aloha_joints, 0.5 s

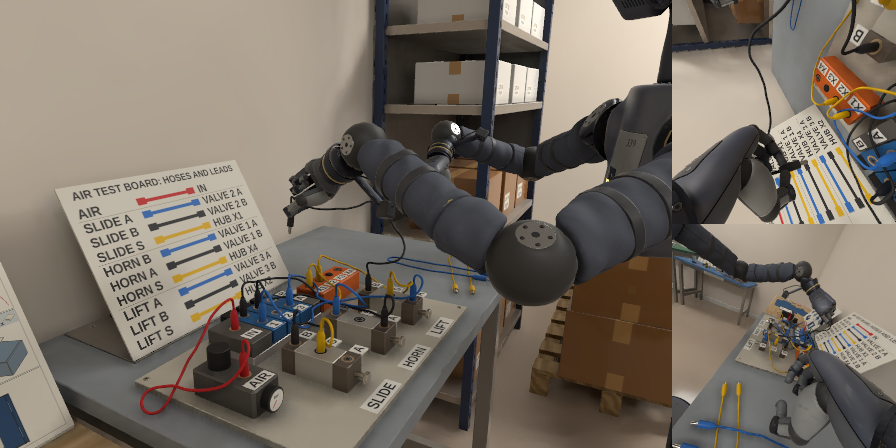R joints 35 64 -28 117 108 -66 -20, 427 -189 997, -14 33 -93, 49 84 23, 14, tips 17 26 106, 17 68 107, 7 43 74, -10 40 66, -21 39 59. L joints 66 33 -54 90 60 -53 -64, 703 101 1040, 83 8 -56, -1 99 12, 1, tips 18 -34 106, 19 -55 109, 6 -45 63, -10 -42 56, -22 -42 51. Torso joints 676. Base. Camera 448 938 1251, 18 -95 -25, -98 -19 0
[1.151, 0.572, -0.947, 1.573, 1.044, -0.917, -1.119, 0.01, 0.018, -0.034, 0.106, 0.019, -0.055, 0.109, 0.006, -0.045, 0.063, -0.010, -0.042, 0.056, -0.022, -0.042, 0.051, 0.609, 1.120, -0.490, 2.043, 1.880, -1.149, -0.346, 0.15, 0.017, 0.026, 0.106, 0.017, 0.068, 0.107, 0.007, 0.043, 0.074, -0.010, 0.040, 0.066, -0.021, 0.039, 0.059, 0.676, 0.000, 0.000, 0.000]

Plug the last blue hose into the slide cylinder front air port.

[1.033, 0.561, -0.921, 1.503, 0.790, -0.821, -0.863, 0.00, 0.019, -0.046, 0.100, 0.022, -0.041, 0.101, 0.006, -0.045, 0.063, -0.011, -0.043, 0.056, -0.022, -0.042, 0.051, 0.330, 1.396, -0.530, 2.439, 1.540, -0.910, -0.275, 0.15, 0.017, 0.026, 0.106, 0.017, 0.068, 0.107, 0.007, 0.043, 0.073, -0.010, 0.040, 0.066, -0.021, 0.039, 0.059, 0.676, 0.000, 0.000, 0.000]
